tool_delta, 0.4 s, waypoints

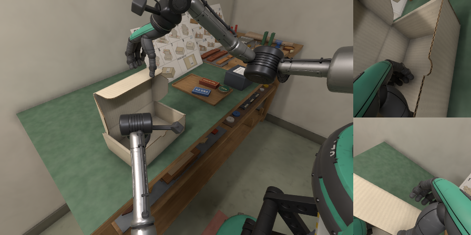R -109 228 495, -12 99 -10, -79 -4 62, 67, tips 15 3 124, 21 84 125, 4 85 125, -13 85 121, -27 86 110. L -121 460 393, -16 99 0, 11 1 -99, 70, tips 13 -3 124, 20 -88 125, 4 -88 125, -12 -89 121, -28 -91 108. Base. Camera 477, -1 65 76, 100 1 0

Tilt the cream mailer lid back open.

R495521536500500500474t500515500i500493500m500496500r500496500l500494500 L501503521499501500497t502496500i501500501m500500500r500500500l500499500 B500500500
